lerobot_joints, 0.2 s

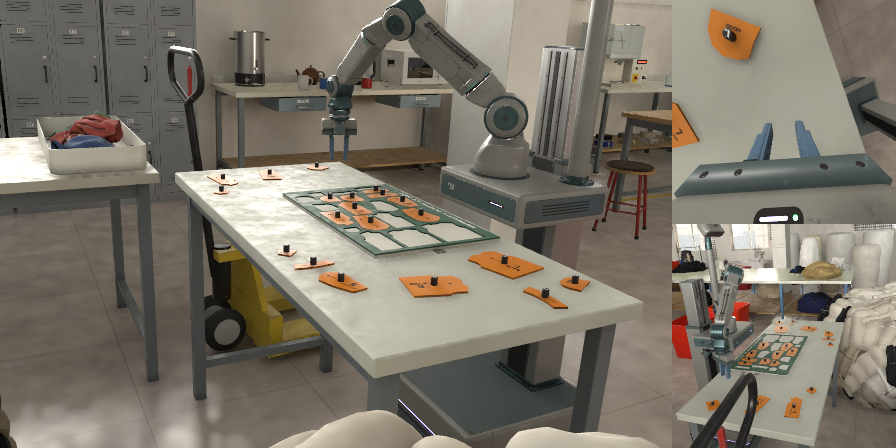R joints 39 46 -31 95 29 48 30, 322 -479 893, -1 1 -100, -92 39 2, 32. Torso joints 536. Base. Camera 1275 1430 1329, -43 -85 -30, -90 44 4
{"j1.pos": 39.4, "j2.pos": 46.1, "j3.pos": -31.4, "j4.pos": 94.8, "j5.pos": 29.4, "j6.pos": 48.5, "j7.pos": 29.8, "grip.pos": 29, "t1.pos": 535.9, "forward.pos": 0.0, "left.pos": 0.0, "turn_left.pos": 0.0}

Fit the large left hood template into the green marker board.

{"j1.pos": 45.6, "j2.pos": 53.7, "j3.pos": -30.8, "j4.pos": 79.2, "j5.pos": 29.7, "j6.pos": 55.2, "j7.pos": 30.5, "grip.pos": 29, "t1.pos": 535.9, "forward.pos": 0.0, "left.pos": 0.0, "turn_left.pos": 0.0}
